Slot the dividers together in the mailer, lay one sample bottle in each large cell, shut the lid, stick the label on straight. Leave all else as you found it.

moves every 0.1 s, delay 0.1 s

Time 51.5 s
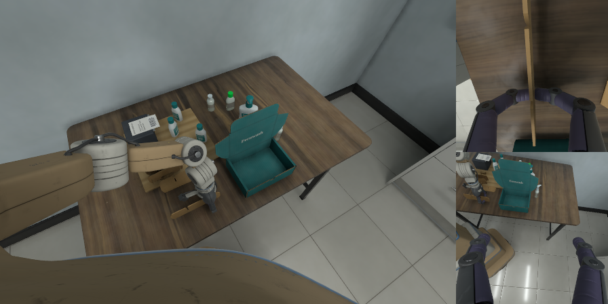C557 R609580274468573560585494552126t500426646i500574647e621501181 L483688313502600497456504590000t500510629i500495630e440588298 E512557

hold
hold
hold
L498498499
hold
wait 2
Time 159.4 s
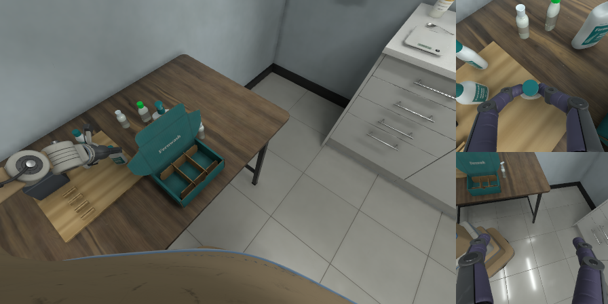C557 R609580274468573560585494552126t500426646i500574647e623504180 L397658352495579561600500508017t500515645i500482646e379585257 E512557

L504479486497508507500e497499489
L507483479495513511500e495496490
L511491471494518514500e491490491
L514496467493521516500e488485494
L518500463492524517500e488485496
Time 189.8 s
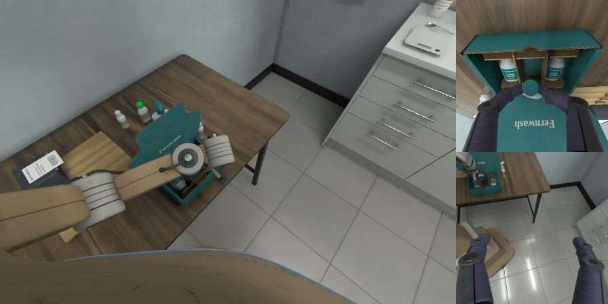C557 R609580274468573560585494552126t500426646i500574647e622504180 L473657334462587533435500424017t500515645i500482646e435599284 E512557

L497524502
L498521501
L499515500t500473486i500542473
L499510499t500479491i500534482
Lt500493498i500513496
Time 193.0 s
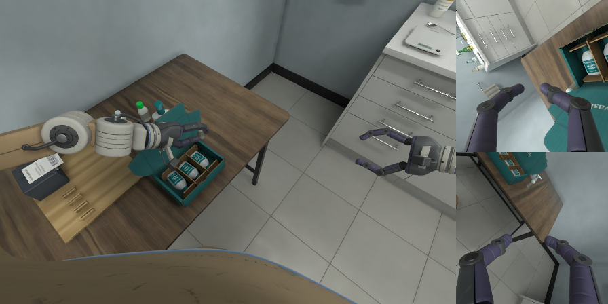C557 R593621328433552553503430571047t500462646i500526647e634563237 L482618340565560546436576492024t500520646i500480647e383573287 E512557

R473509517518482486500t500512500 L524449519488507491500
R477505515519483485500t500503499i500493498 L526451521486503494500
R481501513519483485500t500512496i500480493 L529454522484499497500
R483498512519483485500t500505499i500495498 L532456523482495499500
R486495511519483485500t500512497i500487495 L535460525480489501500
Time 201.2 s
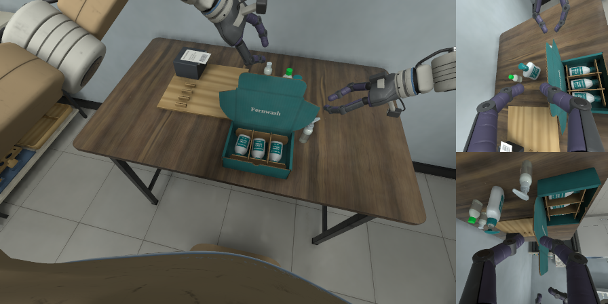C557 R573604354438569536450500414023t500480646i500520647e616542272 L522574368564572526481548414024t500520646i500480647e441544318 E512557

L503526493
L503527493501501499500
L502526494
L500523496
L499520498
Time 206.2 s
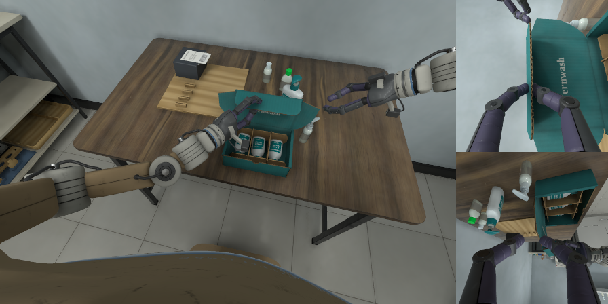C557 R573605355438569536450500414023t500480646i500520647e615543273 L522608356574500567501600500000t500504644i500490647e420596287 E512557

L498494499488500503500t500502500i500497500
L499491500487500503500t500504500i500497500
L499489500486500503500t500514501i500492498e493487516
L500488500486500503500t500514501i500494497
L500488501486501503500t500511501i500495497
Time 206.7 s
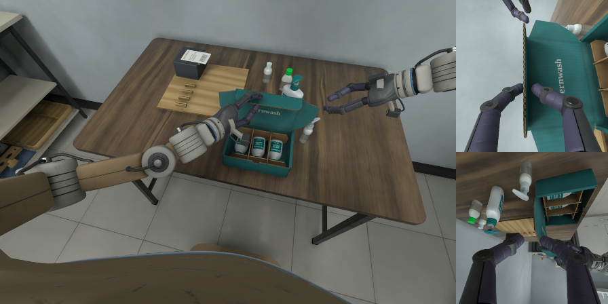C557 R573605355438569536450500414023t500480646i500520647e616542273 L521606355573515566496598482013t500510644i500480648e416592290 E512557

L500488502486501503500t500505501i500498498
L500488502486500503500i500501500
L500488501488500503500i500503501
L498487493491500502500
L496486485i500503500
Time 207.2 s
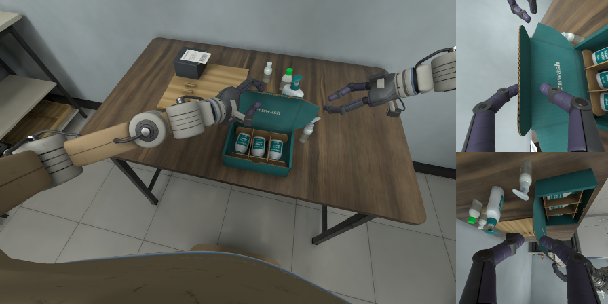C557 R573604354438569536450500414023t500480646i500520647e616542273 L522601356572534561491591460028t500521646i500477646e416585297 E512557

L493485478t500494499i500507498
L491485478501501501500t500487496i500517494
L489485488504500504500t500483493i500524490
L488485500508500508500t500506501i500495502
L489482513513500513500t500512504
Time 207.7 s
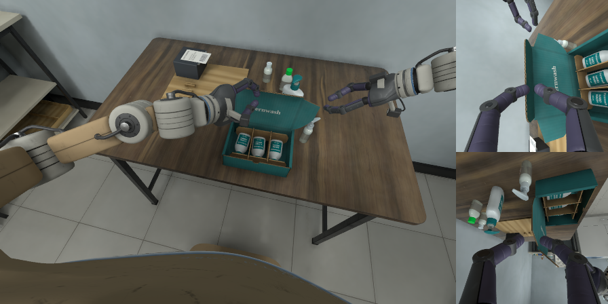C557 R573604354438569536450500414023t500480646i500520647e616542273 L518594348571537560488590458000t500509642i500493641e412583298 E512557

L491477521517499517500t500511504
L492475526518499520500
L491475529518499522500e511472522
L488476532516499524500e512469522
L484478536515500526500
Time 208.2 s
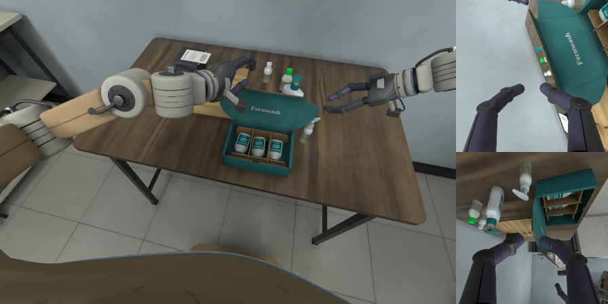C557 R573604354438569536450500414023t500480646i500520647e616542273 L513584360559538571461591484023t500521646i500480646e414573306 E512557

L480483538512501527500
L476486541509503527500
L471492543506506527500
L468498543504509527500
L467505540502513525500
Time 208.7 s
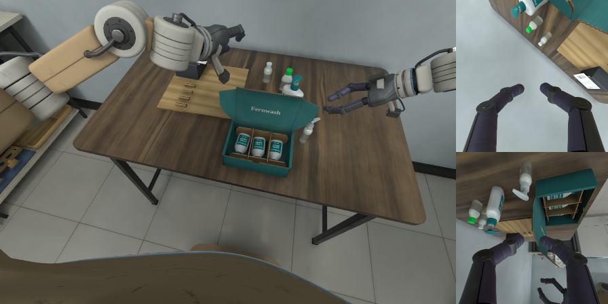C557 R573605354438569536450500414023t500480646i500520647e616543272 L502576381542546578423563504024t500521646i500480646e417558314 E512557

L468512535501517523500
L473517525500521520500
L478519515500524517500
L484520504500526514500
L489520496501527512500
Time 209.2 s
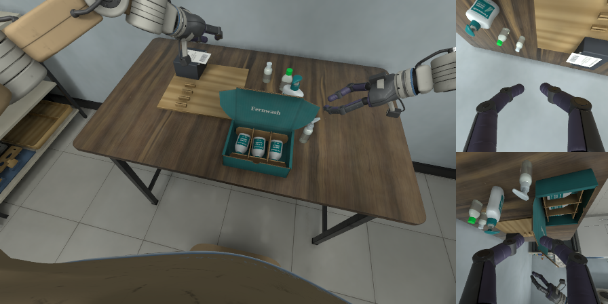C557 R573605354438569536450500414023t500480646i500520647e616542272 L488584397545561565411530533024t500521646i500480646e414548316 E512557

L492517489502527510500
L494516483503528509500
L496516478503528507500
L497515474503529506500
L499513472504529505500
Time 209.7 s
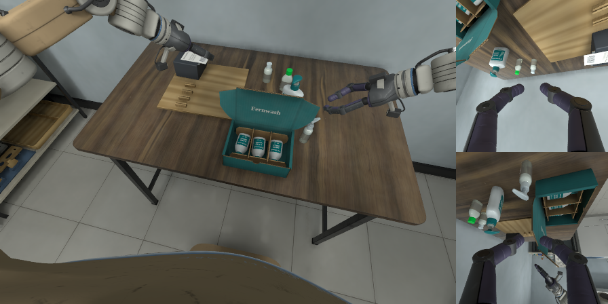C557 R573605354438569536450500414023t500480646i500520647e616542272 L484594391560569542433513573024t500521646i500480646e412545315 E512557

L500513470505529504500
L501514469505529502500
L503515470505527501500
L507515475504521500500
L509514482503514500500
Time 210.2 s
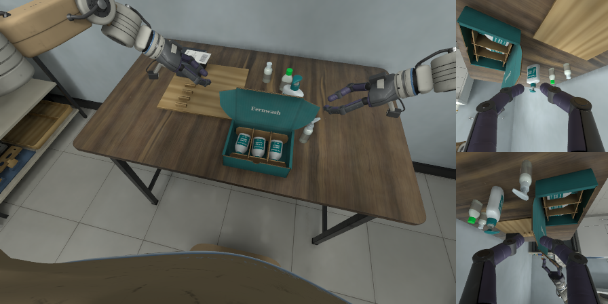C557 R573605354438569536450500414023t500480646i500520647e616542272 L485602377570570514477503597024t500521646i500480646e412545316 E512557

L506509489501507500500
L502503495
hold
hold
hold
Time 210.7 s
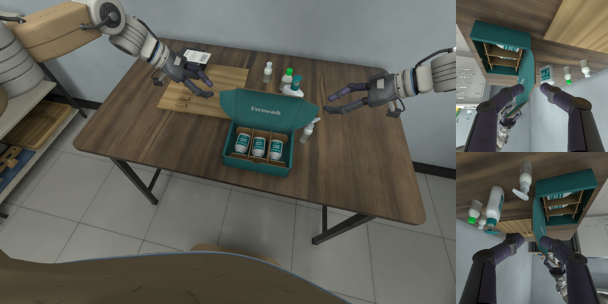C557 R573605354438569536450500414023t500480646i500520647e616542272 L487606372572569507490500600024t500521646i500480646e415546316 E512557

hold
L501498497
L501499497
hold
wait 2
R495507499501501500500 L507504499502501500500
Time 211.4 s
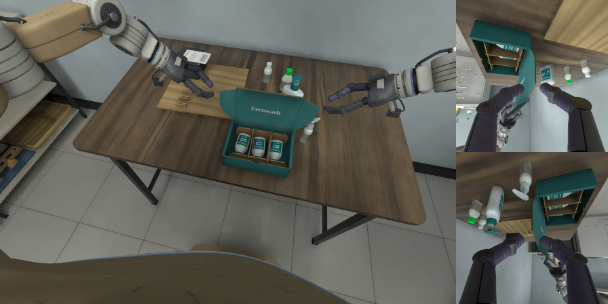C557 R573605354438569536450500414023t500480646i500520647e616542272 L488607372572569507490500600024t500521646i500480646e415546316 E512557

R491515499502501499500 L513509501503501500500
R489518501502501499500 L517512501
R488516504 L516512501502500499500
R488513505 L514512500
R487512505501500500500 L512512499
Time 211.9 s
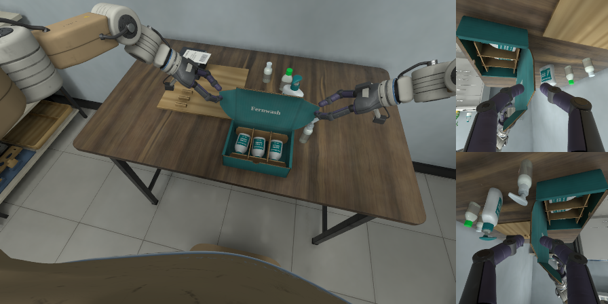C557 R568612356439569538449502414023t500480646i500520647e614547273 L494612373572569508492497600024t500521646i500480646e420549317 E512557

R492506503 L508506499500500500500
hold
hold
Rt500505500i500495500 Lt500495500i500504500
hold
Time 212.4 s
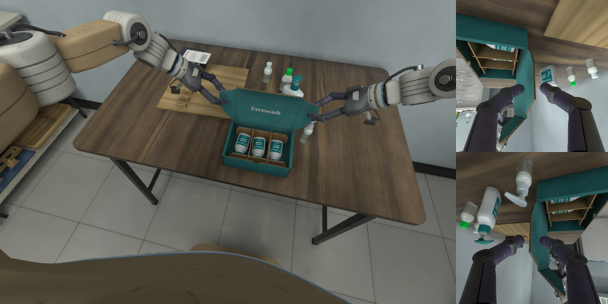C557 R566615358439569539449503414023t500480646i500520647e611549275 L497615374572569508492497600024t500521646i500480646e425551317 E512557

Rt500505500i500495500 Lt500495500i500504500
Rt500505500i500495500 Lt500495500i500504500
Rt500505500i500495500 Lt500495500i500504500
Rt500505500i500495500 Lt500495500i500504500
Rt500505500i500495500 Lt500495500i500504500
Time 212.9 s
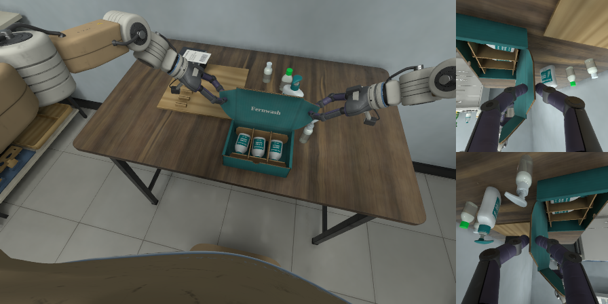C557 R566615358439569539449503414007t500489646i500512647e611549275 L497615374572569508492497600009t500512646i500486646e425551317 E512557

Rt500505500i500495500 Lt500495500i500504500
Rt500505500i500499500 Lt500495500i500504500
Rt500505498i500491496 Lt500501500i500505500
Rt500510494i500482490 Lt500497498i500504498
Rt500514491i500475486 Lt500490495i500513494
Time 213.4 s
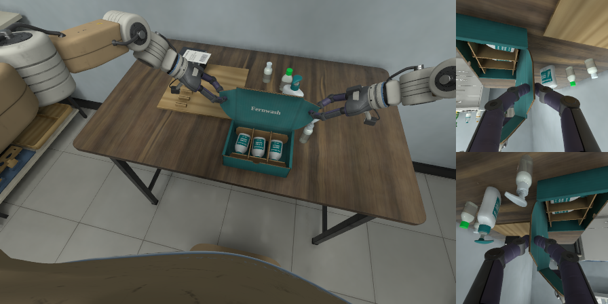C557 R566615358439569539449503414000t500493646i500509647e611549275 L497615374572569508492497600001t500509647i500491647e425551317 E512557

Ri500477487 Lt500484492i500520489
Rt500514493i500477488 Lt500483491i500521488
Lt500484492i500522488
hold
hold
hold
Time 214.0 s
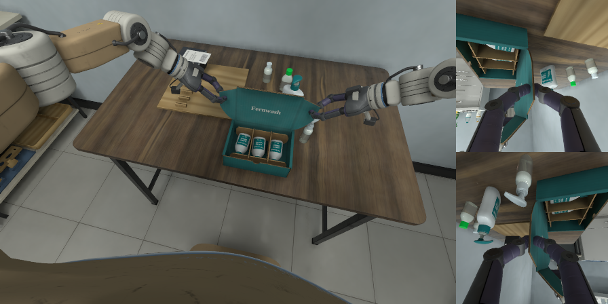C557 R566615357439569539449503414000t500493645i500508646e611549275 L497615373572569508492497600000t500506645i500492646e425551317 E512557

hold
L498498497
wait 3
R499498495499505499500 L499499495500495501500
R497498493498511499500 L499499492499490502500
R496498490498516498500 L499498489499485503500
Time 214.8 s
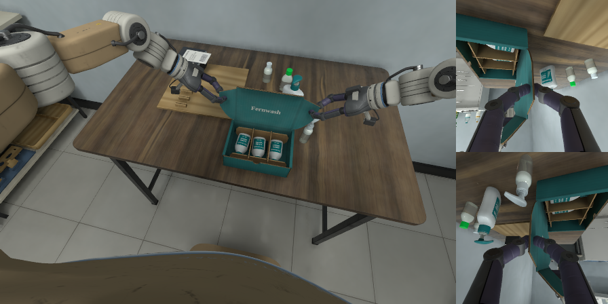C558 R565615357441570541445502416000t500493645i500508646e614550272 L497615373571569511488497599000t500506645i500492646e420552316 E512557

R495497490498518498500 L500498488499482503500e477508493
R494497490497519498500 L501497488498481503500e484506495
R493497491496519498500 L503497488498481503500
R491498492496519497500 L505498489497481504500
R490498493496518497500t500516492i500479489 L506498489497481504500
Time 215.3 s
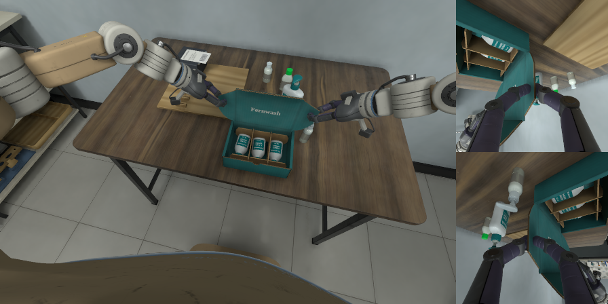C557 R564615353458574552423501436000t500493646i500507646e619552268 L497615369561574528460498592000t500506646i500492646e412555313 E512557

R488498494495518498500 L508498489496481504500
R487497494494518498500 L509497489496482504500
R486497495493519498500 L510497490495482505500
R486498496494519498500 L511498491495482505500
R486498496494518498500 L512499490495482504500
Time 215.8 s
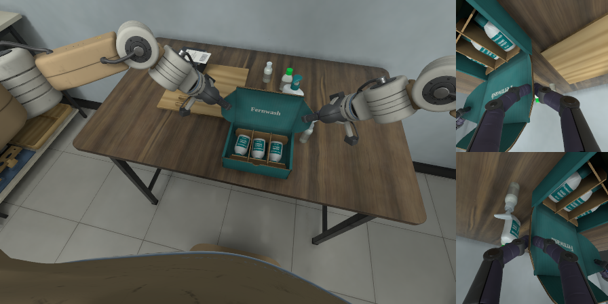C557 R560615351479580556406500465000t500493646i500506646e613552273 L499614365543580541432499573000t500506646i500492645e418555315 E512557

R485499495494518498500 L512499489495482504500i500520490
R483501494496519498500 L513501487497481503500
R482504491499518498500 L512504484500482503500
R484509484504510496500 L508510479505490502500
R486514479508502494500 L504515475510498502500
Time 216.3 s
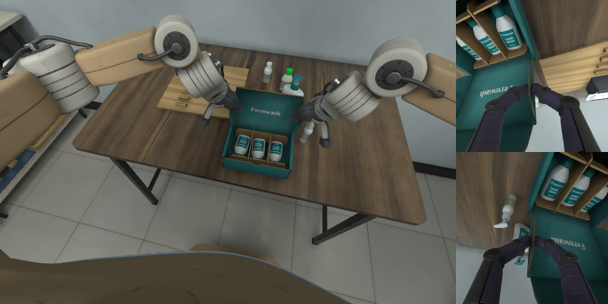C557 R554615349500584554400502498000t500493645i500507646e599551282 L504615360524584549411498546000t500506645i500492646e435555317 E512557

R489518477512497493500e498516496 L500518475515503501500
R492519479515494492500 L498520479517506500500
R494520482517494492500 L498520482518506500500e483511496
R495521484517495492500 L498521483518505500500e492495502
R496521484516495492500 L498521483518505500500e511477508
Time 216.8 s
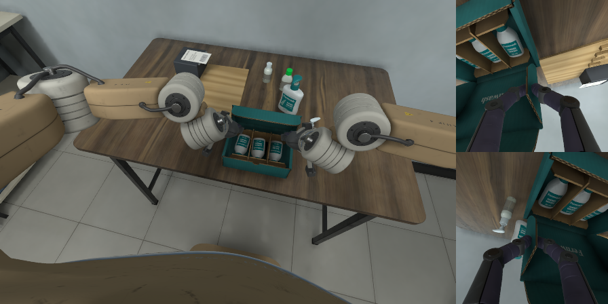C557 R550622340508568573401514497000t500493645i500507646e598560281 L504622351525568569412486546000t500506645i500492646e431564314 E512557

R498521485516495492500 L496521486518505501500
R500517489514496492500 L495518491516505502500i500522488
R501513492511496493500 L496513494513504502500
R500507496506497496500 L498507496507503501500
hold
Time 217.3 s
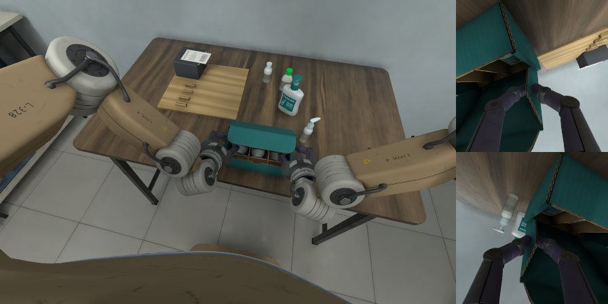C557 R550631334510545589404528497000t500493645i500507646e587556285 L501631345530545584415472545000t500506645i500492646e444554316 E512557

hold
L502500499500501501500
hold
hold
Rt500512494i500484492
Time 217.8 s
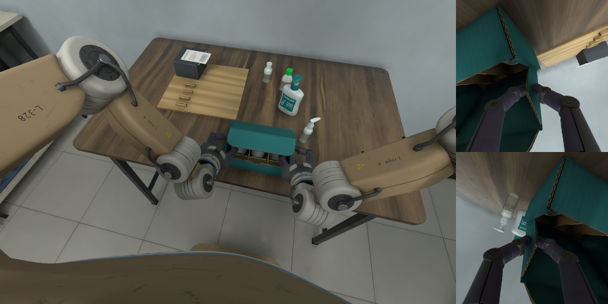C557 R550632334510543590404529497000t500492646i500508646e586555286 L501632345531543585416471545000t500506645i500492646e447553316 E512557

Rt500504498i500494498
Rt500499500i500501500
Rt500497500i500503500
Rt500496500i500505500
Rt500489500i500512500
Rt500488500i500510500
Rt500492500
Rt500498500
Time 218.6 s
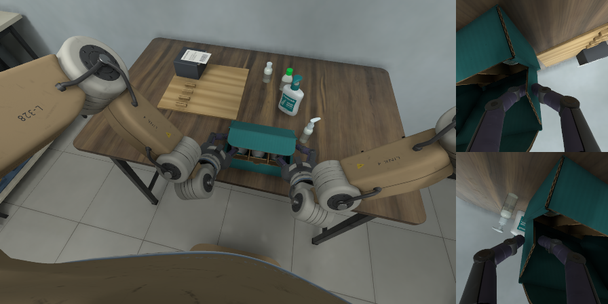C557 R549632334510544589404529496023t500479646i500518646e586555286 L501632345531543585416471545000t500506645i500492646e447553316 E512557

Rt500501500
R499498497
R497494488t500501500
R497490479
R501489477
R507490479t500494500i500506500
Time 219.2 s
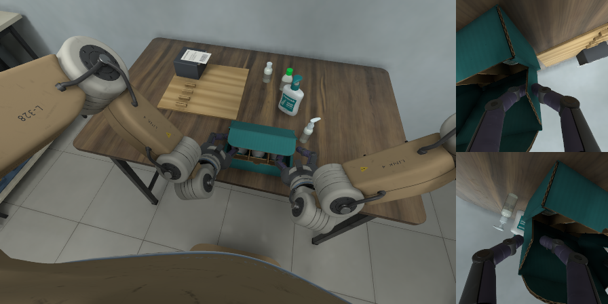C557 R549630330510544589404529496024t500479646i500520646e589557284 L501632345531543585416471545000t500506645i500492646e447553316 E512557

R515490479t500489500i500511500
R523491479500500499500
R525491486499499498500
R522490496498498496500e516485497
R519486511494495492500e519476497
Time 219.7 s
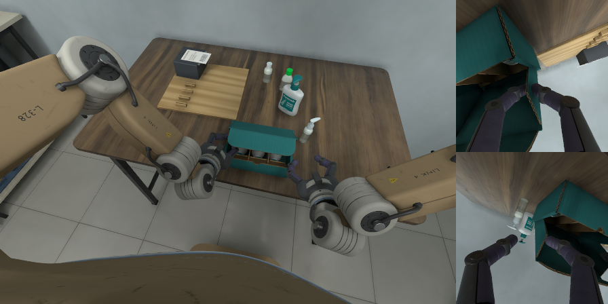C557 R557626320509545589405530495044t500469646i500530646e597555282 L501632345531543585416471545000t500506645i500492646e447553316 E512557

R517481523491492488500e519465498
R512474534488489485500e517456499
R506469539487486484500e512451497
R495469536487485487500e505457498
R484473530488485490500
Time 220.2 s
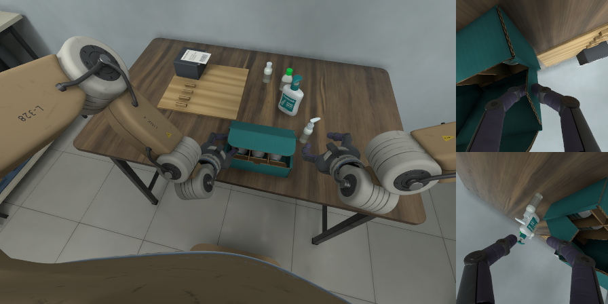C557 R564616333506557582416547474046t500468646i500531646e605536281 L501632345531543585416471546000t500506645i500492646e447553316 E512557

R473476522489484492500
R464480514490482493500
R457484505490479493500
R452486497489476492500e475481507
R453490487489475492500e474482506
